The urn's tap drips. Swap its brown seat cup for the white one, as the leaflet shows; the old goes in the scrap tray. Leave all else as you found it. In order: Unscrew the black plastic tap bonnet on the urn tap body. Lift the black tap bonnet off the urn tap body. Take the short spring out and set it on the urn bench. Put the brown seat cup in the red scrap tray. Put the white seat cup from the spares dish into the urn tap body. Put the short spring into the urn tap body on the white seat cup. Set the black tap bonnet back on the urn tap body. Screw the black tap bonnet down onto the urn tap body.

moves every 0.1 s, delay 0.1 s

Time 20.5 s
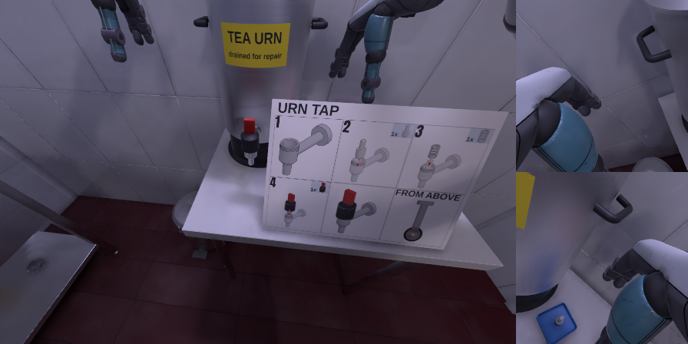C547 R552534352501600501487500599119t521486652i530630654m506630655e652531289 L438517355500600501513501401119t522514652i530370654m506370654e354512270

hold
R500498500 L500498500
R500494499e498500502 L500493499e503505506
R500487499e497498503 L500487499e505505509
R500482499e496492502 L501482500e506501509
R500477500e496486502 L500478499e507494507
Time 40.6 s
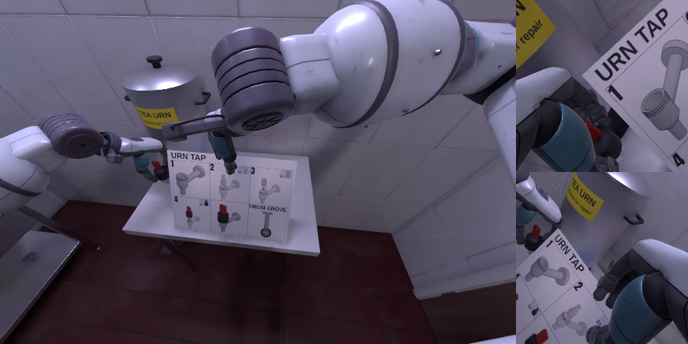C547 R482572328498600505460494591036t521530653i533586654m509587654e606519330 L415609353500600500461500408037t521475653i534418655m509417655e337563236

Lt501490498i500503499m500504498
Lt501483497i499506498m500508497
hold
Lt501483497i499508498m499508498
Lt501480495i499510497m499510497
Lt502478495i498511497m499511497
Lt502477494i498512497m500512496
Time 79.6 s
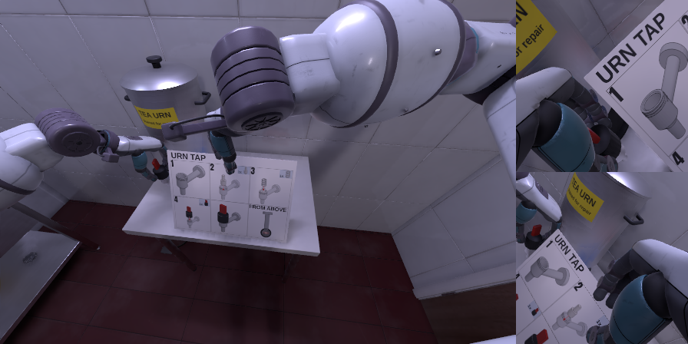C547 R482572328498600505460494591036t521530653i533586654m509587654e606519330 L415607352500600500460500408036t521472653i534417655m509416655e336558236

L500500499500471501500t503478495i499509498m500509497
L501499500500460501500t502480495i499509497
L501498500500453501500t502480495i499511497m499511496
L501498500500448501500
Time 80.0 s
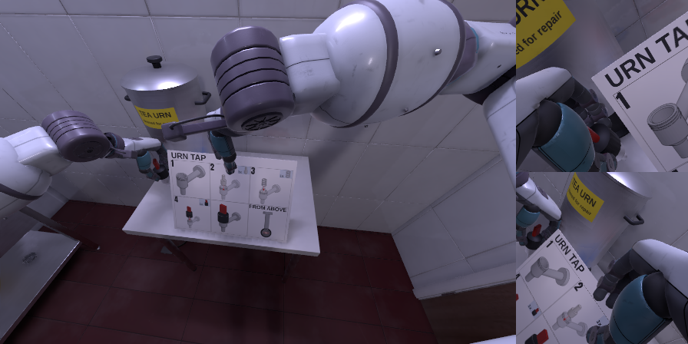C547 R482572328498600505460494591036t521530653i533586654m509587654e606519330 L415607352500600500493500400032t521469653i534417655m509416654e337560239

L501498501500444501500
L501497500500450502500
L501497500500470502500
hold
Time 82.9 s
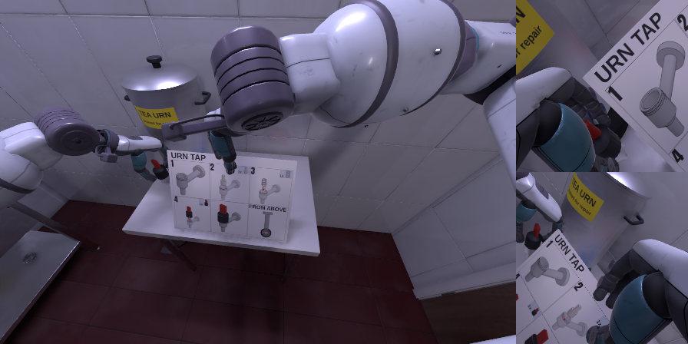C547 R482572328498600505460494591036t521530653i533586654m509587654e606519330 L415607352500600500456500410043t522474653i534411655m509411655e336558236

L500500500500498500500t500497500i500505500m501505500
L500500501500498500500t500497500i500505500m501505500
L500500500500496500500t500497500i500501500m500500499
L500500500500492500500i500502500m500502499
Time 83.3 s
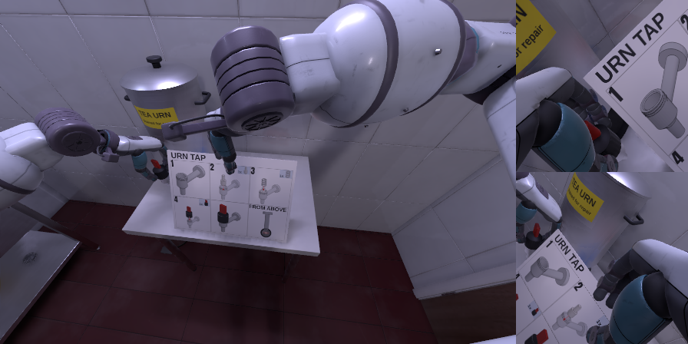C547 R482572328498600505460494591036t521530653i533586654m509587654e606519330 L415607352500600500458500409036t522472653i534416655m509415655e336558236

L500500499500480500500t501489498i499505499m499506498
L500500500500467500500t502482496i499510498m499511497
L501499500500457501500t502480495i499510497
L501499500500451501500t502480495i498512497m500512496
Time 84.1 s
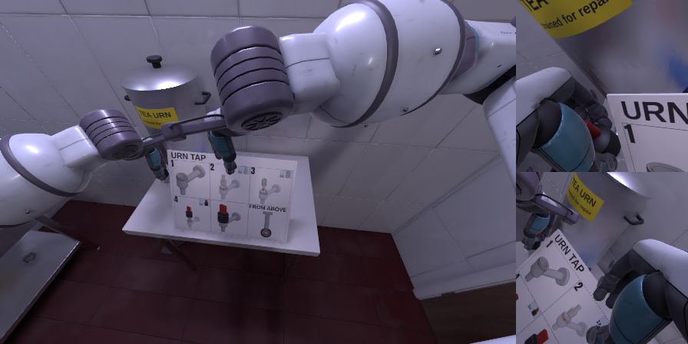C547 R482572328498600505460494591036t521530653i533586654m509587654e606518330 L415607352502600500563499423032t521469653i534417655m509416654e345570255

L501498499500493502500
hold
hold
L501499500499501500500t502486497i499508498m500508498
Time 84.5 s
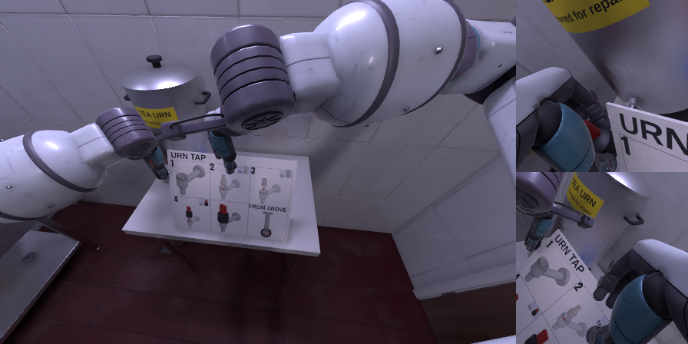C547 R482572328498600505460494591036t521530653i533586654m509587654e606518330 L416607352500600500568500427032t521469653i534417655m509416655e347570257

L501499500499502500500t500496499i500502499m500502499
L501500499500504500500t500501500i500499500m500499500
L501501499500506500500
L500501500500509500500t500501500i500499500
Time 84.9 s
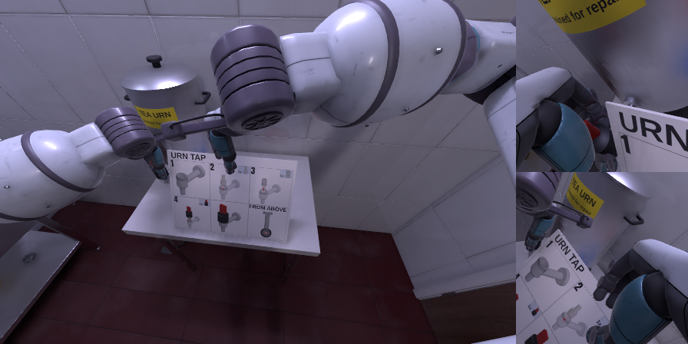C547 R482572328498600505460494591036t521530653i533586654m509587654e606519330 L416607352500600500565500424036t521470653i534415655m509414655e346570257

L500501500500515500500m500499500
L500501500500531499500t500504500i500497500m500497500
L500500499500546499500t500507500i500492500m500493500e478479457
L498499499500550499500t500505500i499493500m500493499
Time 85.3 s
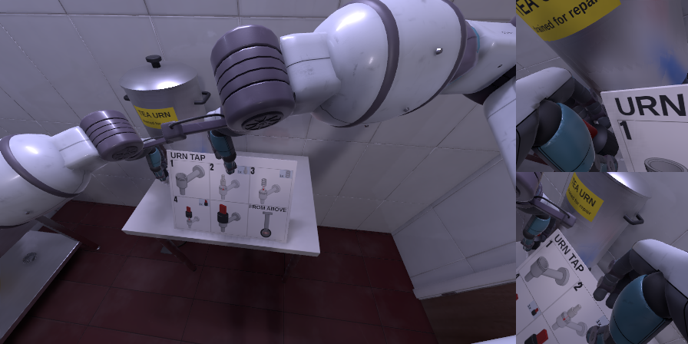C547 R482572328498600505460494591036t521530653i533586654m509587654e606519329 L416607352499600499539499408040t521473653i534413655m509412655e342568251

L498499499501548498500t500502500m500497499e484474466
L499500500500544498500
L499499501501538498500m500501500
L500499501500529498500i500501499
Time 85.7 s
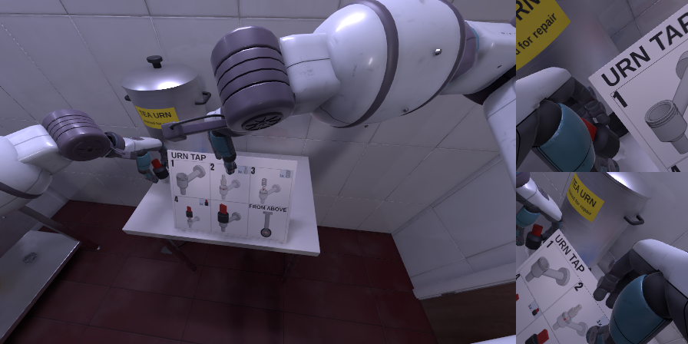C547 R482572328498600505460494591036t521530653i533586654m509587654e606519330 L416607352498600499475499403049t521476653i533407655m509407654e336559238

L499499501500516498500
hold
hold
hold
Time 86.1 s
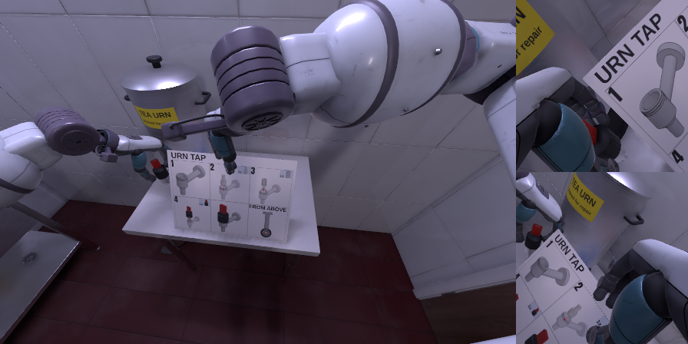C547 R482572328498600505460494591036t521530653i533586654m509587654e606519330 L416607352500600500456500410048t521476653i533408654m509408654e336558236

Li500499500
L500501500t500496500i500503500m500504500
L500501500500499500500
Lt500496500m500504500
L500500500500499500500t500496500i500503500m500504500
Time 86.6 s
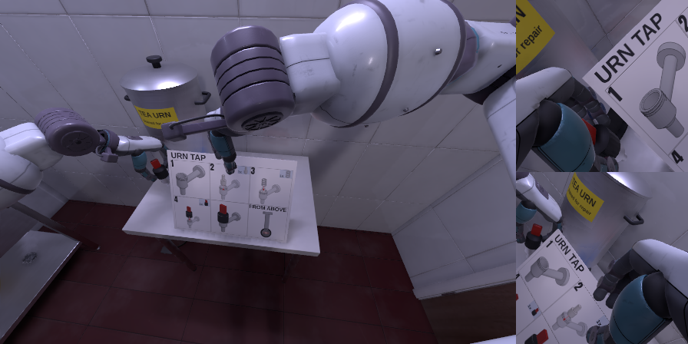C547 R482572328498600505460494591036t521530653i533586654m509587654e606519330 L416607352500600500457500410041t521473653i533411654m509412654e336558236

L500500500500498500500i500503500m500504500
L500500500500496500500t500501500i500503500m500504500
L500499500500492500500t500502500i500503500m500501500
L500500500500480500500i500503501m500499500e501499503
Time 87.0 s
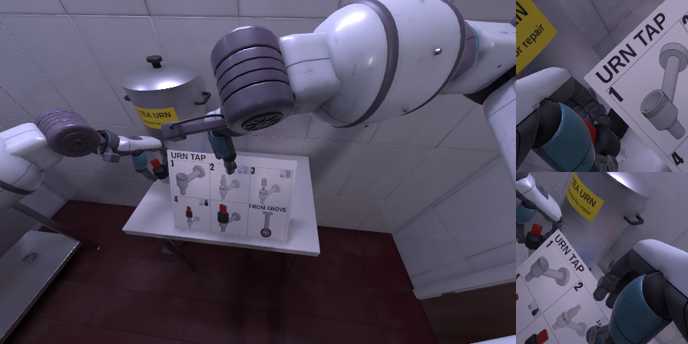C547 R482572328498600505460494591036t521530653i533586654m509587654e606519330 L415607352500600500460500408038t521472653i533414654m509415654e336558236

L500500499500467501500i500503501
L501499499500457501500t500497500i500499500m500501500
L501498500500451501500t501489498i500503498m500506498
L500498501500447501500t502481496i499507497m499510497
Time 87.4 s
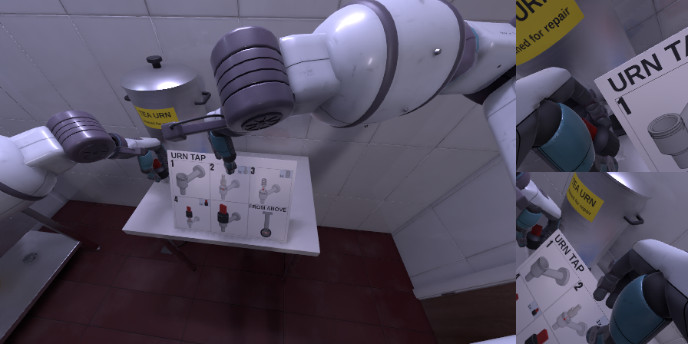C547 R482572328498600505460494591036t521530653i533586654m509587654e606519330 L416607352501600499516499401036t521470653i534415654m509413655e338562242

L500498501500444502500t502481495i499509497m499512496
L500497500500455502500i499509498m499512496
L500497500500477503500t501482496
L500498499500493502500
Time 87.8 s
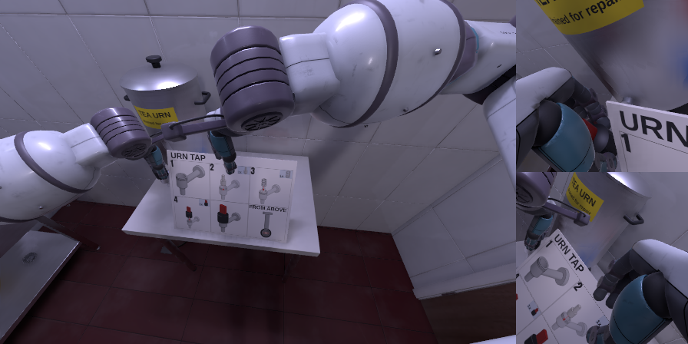C547 R482572328498600505460495591036t521530653i533586654m509587654e605519329 L416607352501600500567499426032t522468652i534417654m509415654e346570256

L499498499
L499498499
Lt500487497i499506499m500508498
L499499499500501501500t500496499i500502499m500502499
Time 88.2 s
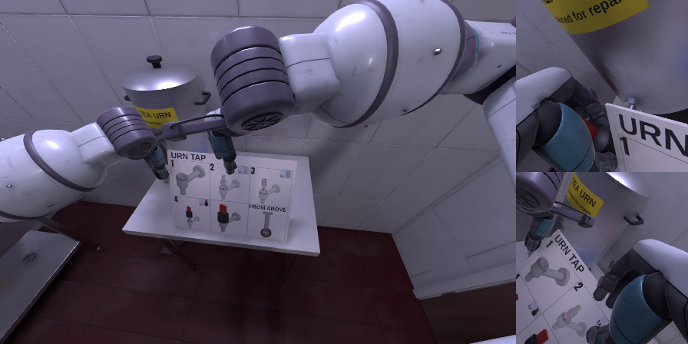C547 R482572328498600505460494591036t521530653i533586654m509587654e606519330 L416607352501600500568500427032t522468653i534417654m509415654e346570258

L499500499500503501500t499500500i500499500m500499500
L499501499500504500500t500501500
L499501499500505500500i500499500m500499500
L499501500500509500500t499501500i500499500
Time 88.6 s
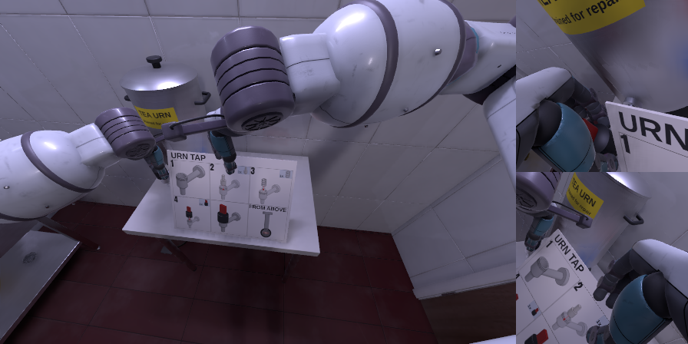C547 R482572328498600505460494591036t521530653i533586654m509587654e606519330 L415607352500600500565500424036t523470653i534415654m509413655e345569256

L499501500500517500500t499503500i500497500m500497500
L499501500499533499500t499506500i500494500m500495500
L499501500499547499500
L498499499500551498500i499497500e480476458
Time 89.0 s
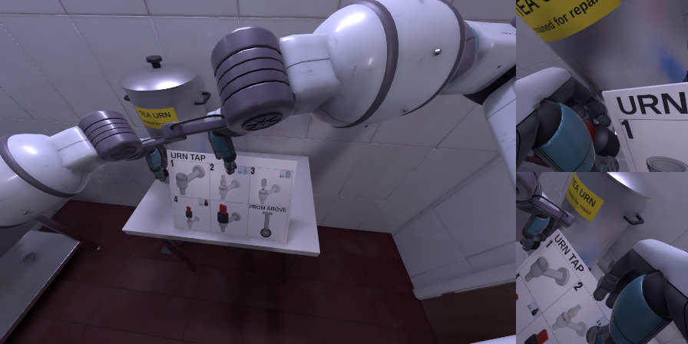C547 R482572328498600505460494591036t521530653i533586654m509587654e606519330 L415608352499600499529499404046t522475653i534409654m509409655e340565246

L499499500501548498500t500501500i499499500e484474467
L499499501501543498500
L500499502501537498500
L500499501501528498500
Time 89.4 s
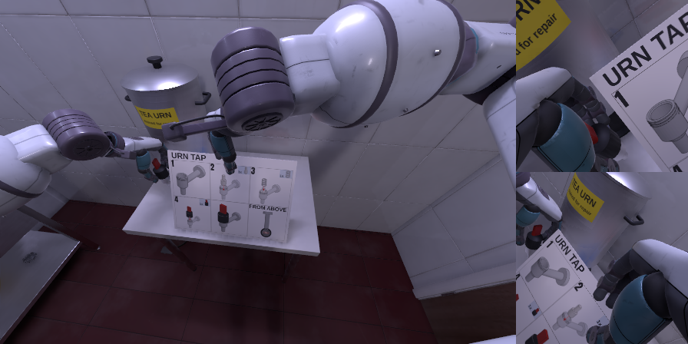C547 R482572328498600505460494591036t521530653i533586654m509587654e606519330 L415608352498600500474499403048t521477653i533409654m509408655e336559238

L499499501500515498500
hold
L500500500500501499500
hold
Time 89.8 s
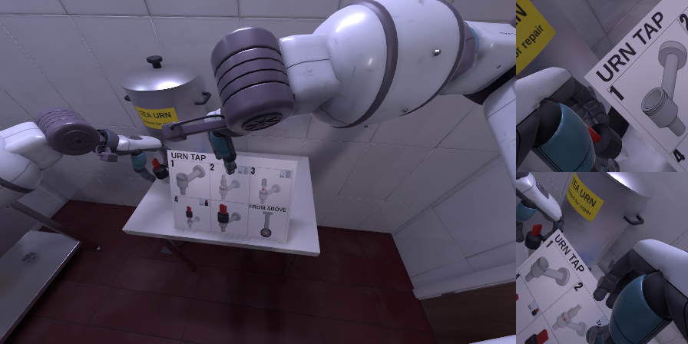C547 R482572328498600505460494591036t521530653i533586654m509587654e606519330 L415607353500600500456500410048t521477653i533409654m509408655e336558237

hold
Lt500499500m500502499
Lt500495500i500503500m500505499
L500500500500499500500i500504500m500505500
Lt500496500m500504500
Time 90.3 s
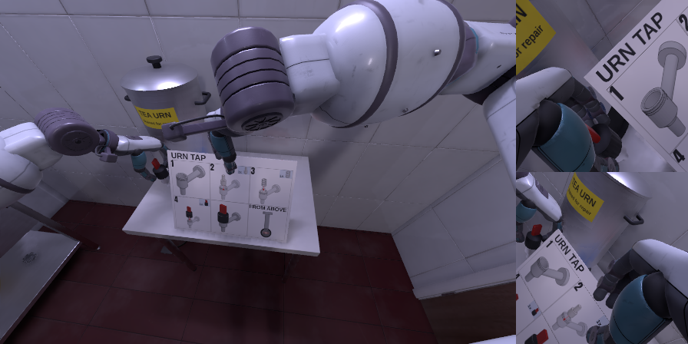C547 R482572328498600505460494591036t521530653i533586654m509587654e606519330 L415607353500600500456500410043t522474653i533410654m509411654e336558236

L501500500500498500500t500497500i500504500m500504500
L501500500500498500500t500502500m500504500
L500500500500496500500t500502500i500503500m500504500
L500500500500492500500i500503500m500504500
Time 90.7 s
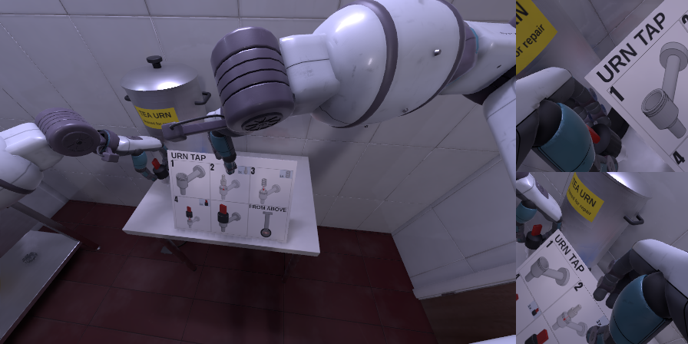C547 R482572328498600505460494591036t521530653i533586654m509587654e606519330 L415607353500600500459500409038t521473653i533415654m509416654e336558236

L500500499500480500500i500504500m500499500
L500499499500467501500t500496500i500499500m500501500
L500499499500457501500t501491499i500501500m500503499
L500498499500451501500t501487498i499504499m500507498
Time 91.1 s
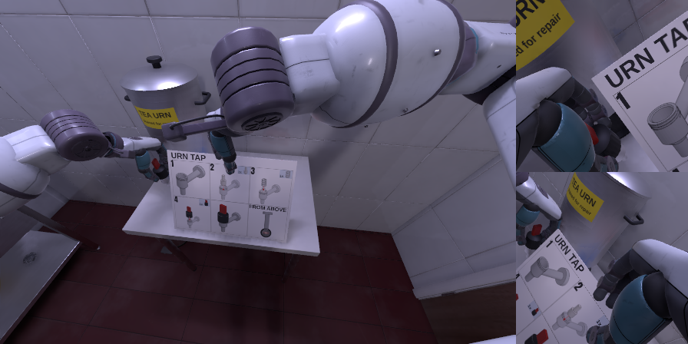C547 R482572328498600505460494591036t521530653i533586654m509587654e606519330 L415607352500600500490500401036t521472653i534415654m509416655e336559237

L501498500500447501500t501485497i499507499m500509497
L501498500500444502500t501485496i499508498m500511496
L501497500500456502500t501483496i499509498e525519546
L501497500500477502500m499511496
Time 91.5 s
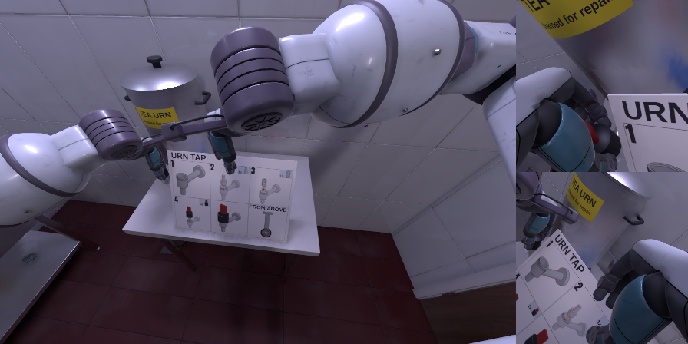C547 R482572328498600505460494591036t521530653i533586654m509587654e606519330 L415607352502600500559499419033t521469653i534416654m509416655e343567251

L501497500500493502500t502483496
hold
hold
L500498500499501500500t502488497i499506498m500508497
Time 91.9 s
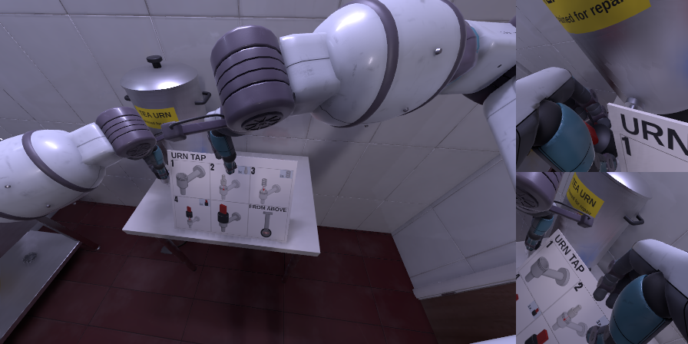C547 R482572328498600505460494591036t521530653i533586654m509587654e606519330 L415607352500600501568500427033t521469653i534417654m508417655e346570257

L501499500499502500500t500496499i500502499m500502499
L501500500500503500500t499500500i500499500m500499500
L501501499500505500500t499500500
L500501499500509500500t500501500i500499500m500499500
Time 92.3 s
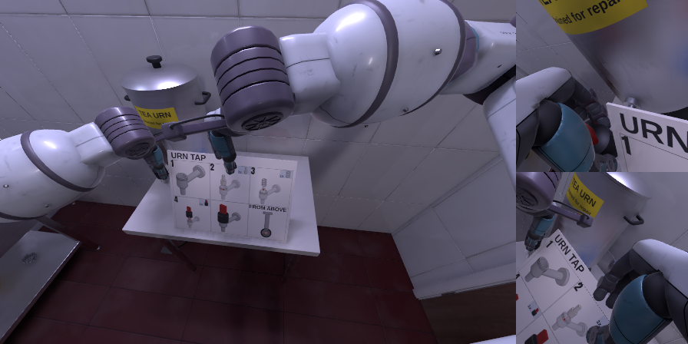C547 R482572328498600505460494591036t521530653i533586654m509587654e606519330 L415607352500600500566500425035t521471653i534415654m508415655e346569257

L500501500500515500500i500499500m500499500
L500501500500531500500t500504500i500497500m500497500
L499500500500546499500t500507500i500493500m500492499e478477458
L498499499500551499500i500494500
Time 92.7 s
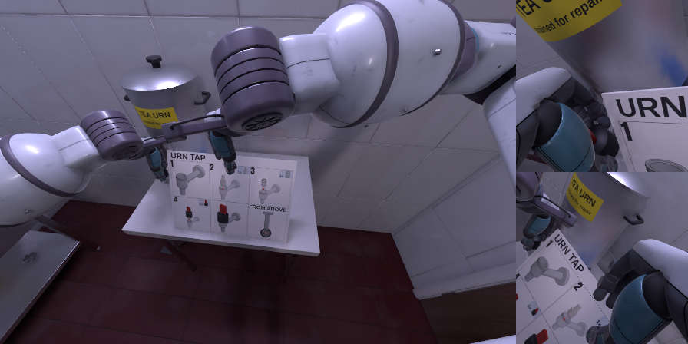C547 R482572328498600505460494591036t521530653i533586654m509587654e606519330 L416607352499600499530499405043t521474653i534411654m508411655e340565246

L498498499501548498500t501502500m500496500e484475466
L499500500500544498500
L499499501500538498500m501501500
L499500502500529498500
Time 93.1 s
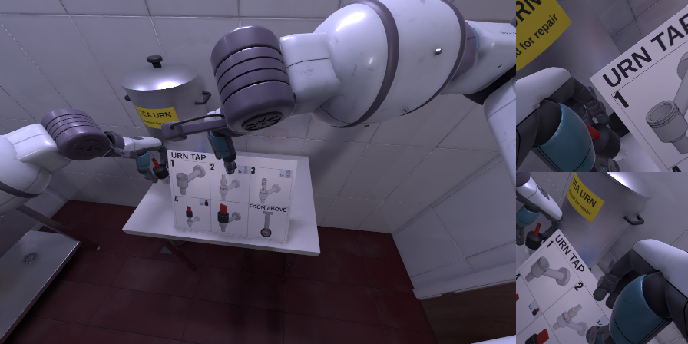C547 R482572328498600505460494591036t521530653i533586654m509587654e606519330 L415607352498600499469499405049t521477653i534408654m509407655e336557237

L499500501501516498500
hold
hold
L500499500
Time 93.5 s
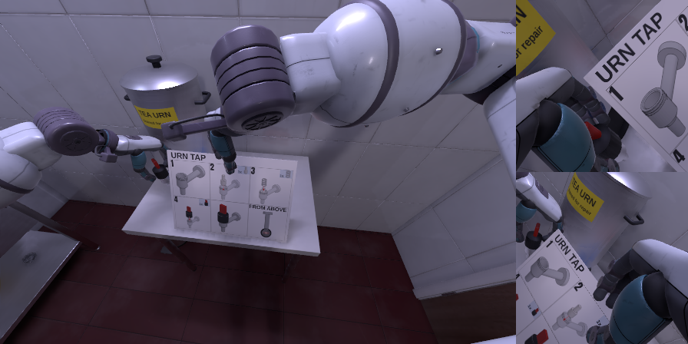C547 R482572328498600505460494591036t521530653i533586654m509587654e606519330 L415607352500600501456500410049t522477653i534408654m509408654e336557236

hold
Lt500496500i500504500m500504500
L500500500499500500500i500505500m500505500
Lt500496500m500505500
L500500500500499500500t500497500i500505500m500505500
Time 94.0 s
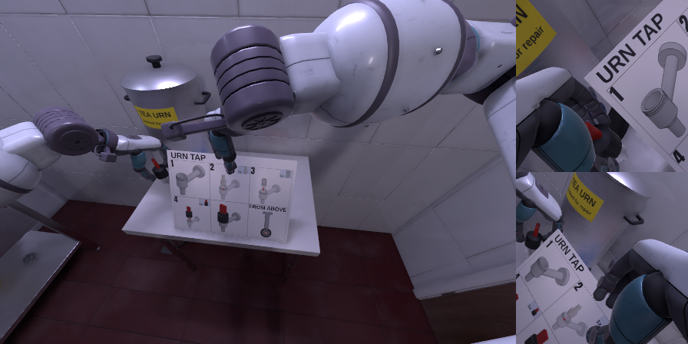C547 R482572328498600505460494591036t521530653i533586654m509587654e606519330 L415607352500600500456500410043t522474653i534411654m509411654e335557236

L500501500500498500500t500497500i500505500m500505500
L500500500500498500500t500497500i500505500m500505500
L500500500500497500500t499500500i500501500m499500500
L500500500500494500500t500492499i499503499m499503499
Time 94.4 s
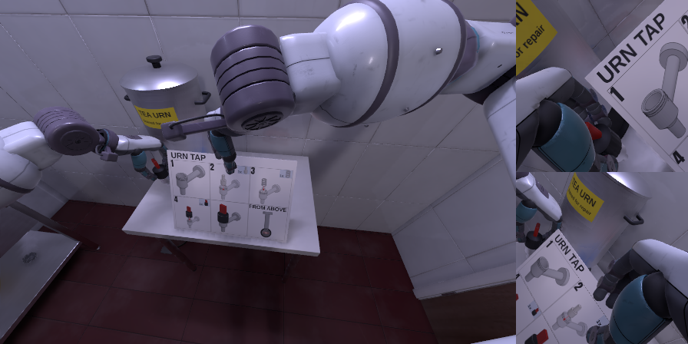C547 R482572328498600505460494591036t521530653i533586654m509587654e606519330 L415607352500600500458500409036t522472653i534416655m509416655e336557236

L500500499500484500500t501484496i499507498m499507497e501498502
L500500499500471501500t503479495i499509497m500509496
L501499500500460501500m500509497
L501498500500453501500i498511497m500510497
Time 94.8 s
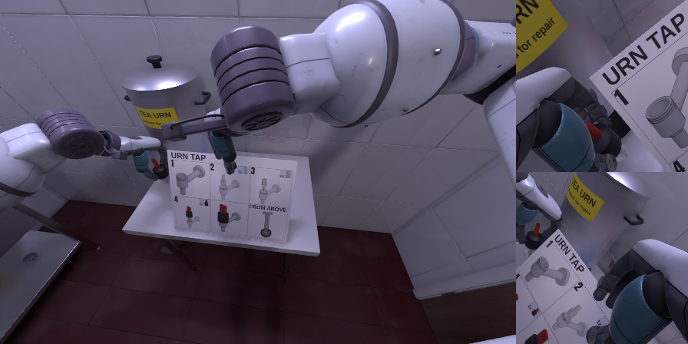C547 R482572328498600505460494591036t521530653i533586654m509587654e606519330 L415607352500600499485499401032t521469653i534416654m509417654e336559239

L501498500500448501500t503481496i498511498
L502497500500444502500
L502497500500450502500
L502497501500471502500
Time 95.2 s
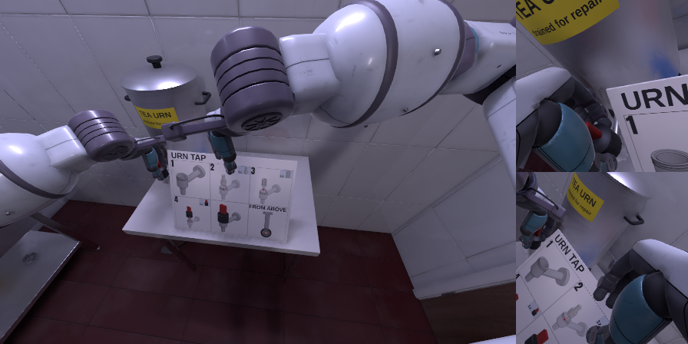C547 R482572328498600505460494591036t521530653i533586654m509587654e606519330 L415607352502600500547499412032t521469653i534416655m509417654e341565250

L502497500500490502500
L501497500
hold
Lt503483496i499509498m500508497
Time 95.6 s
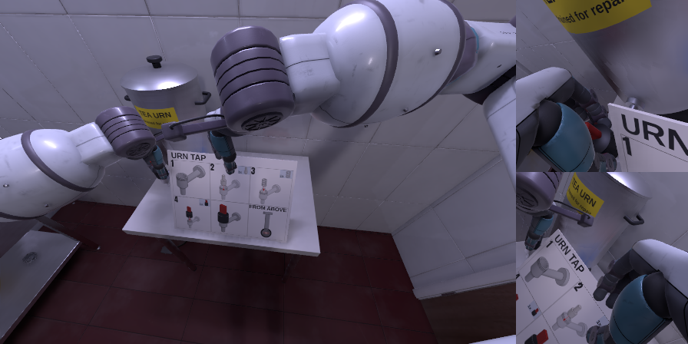C547 R482572328498600505460494591036t521530653i533586654m509587654e606519330 L415607352500600500568500427032t521469653i534417655m509417654e346569258

L501498500500501500500t501493499i499504499m500504499
L501499500500502500500t499500500i500499500m500499500
L501500500500503500500t500501500
L500501500500505500500i500499500
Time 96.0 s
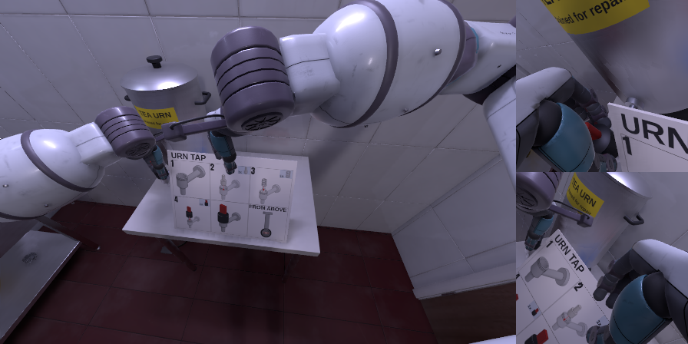C547 R482572328498600505460494591036t521530653i533586654m509587654e606519330 L415607352500600500566500425036t520471653i534415655m509415655e346569257

L500501499500508500500t500501500m500499500
L500501499499513500500t500502500i500498500m500498500
L500501500499525499500t500506500i500494500m500493500
L500500500500539499500t501505500i500492500m500492500
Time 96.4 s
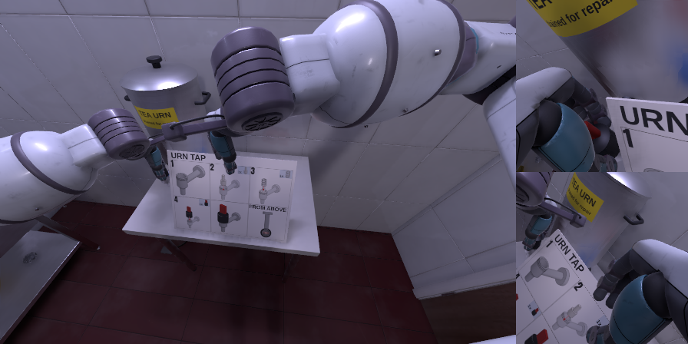C547 R482572328498600505460494591036t521530653i533586654m509587654e606519330 L415607352500600499556500417039t520472653i534413655m509413655e344568254

L498500499500547499500i500495500m500495500e479478458
L498499499500548498500
L498499501501543498500i500501500
L499499502501536498500
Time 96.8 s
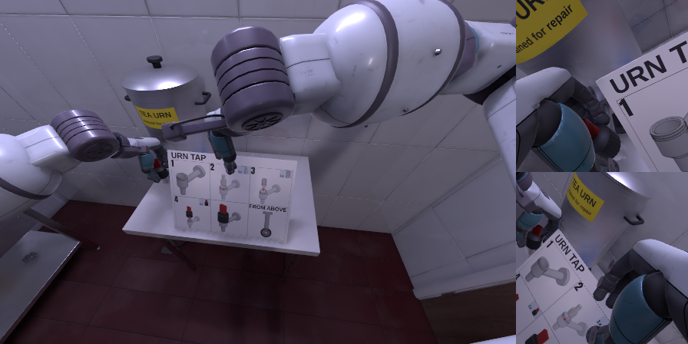C547 R482572328498600505460494591036t521530653i533586654m509587654e606519330 L415607352499600499489499401049t521476653i534407655m509407655e337560239

L500500501501523498500
L500500500500510498500
hold
L500500500
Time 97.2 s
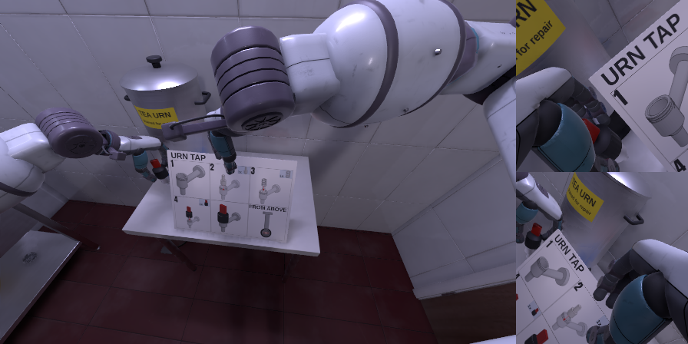C547 R482572328498600505460494591036t521530653i533586654m509587654e606519330 L415607352500600500469500405049t521477653i534408655m509407655e336558236

hold
Lt500497500i500504500m500503500
Lt500495500i500506500m500506500
Lt500495500i500507500
L500500499500499501500t500496500i500507500m500506500
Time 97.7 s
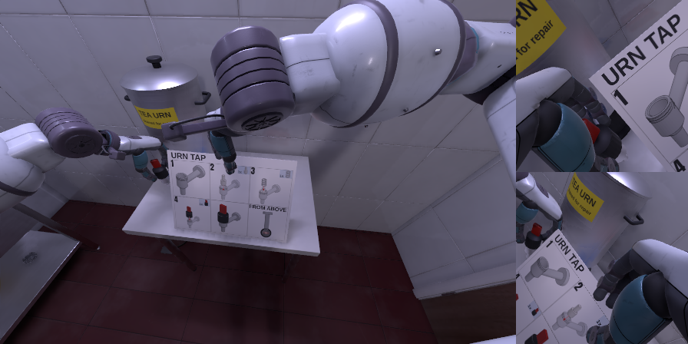C547 R482572328498600505460494591036t521530653i533586654m509587654e606519330 L415607352500600500469500405043t521474653i534411655m509410655e336558236

Lt500501500i500507500m500506500
L500500500500498500500t500501500i500502500m500506500
L500501500500497500500m500502500
L500501499500496500500t501493499i499506498m500503498
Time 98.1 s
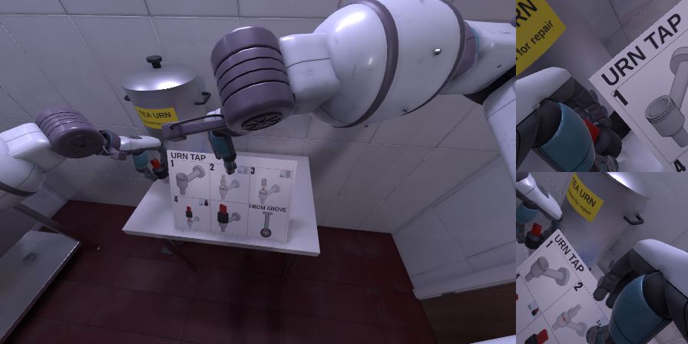C547 R482572328498600505460494591036t521530653i533586654m509587654e606519330 L415607352500600500471500404036t521473653i534416656m509417655e336558237

L500500499500490500500t501484497i499510497m500506497
L500499499500477500500t502478495i498513497m500510496
L500499499500464501500e506506517
L500498499500455501500t503480495i498513496m500511496
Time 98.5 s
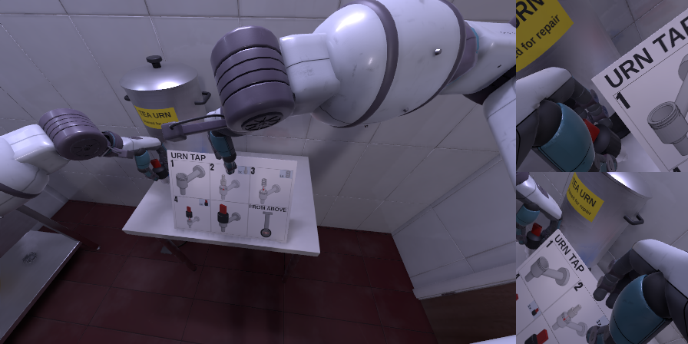C547 R482572328498600505460494591036t521530653i533586654m509587654e606519330 L415607352500600500486500401032t521470653i534418655m509417654e336560238

L500498499500451501500i498514496
L500497499500450501500
L501497499500456502500e523518544
L501497499500473502500
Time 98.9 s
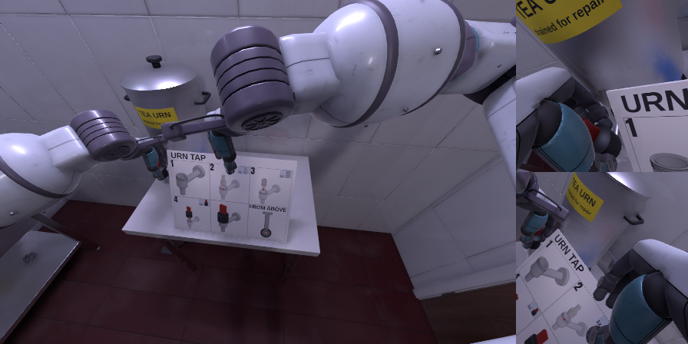C547 R482572328498600505460494591036t521530653i533586654m509587654e606519330 L415607352501600500549499413032t521470653i535418655m509417654e342566250

hold
hold
hold
Lt503482496i498512497m499509497
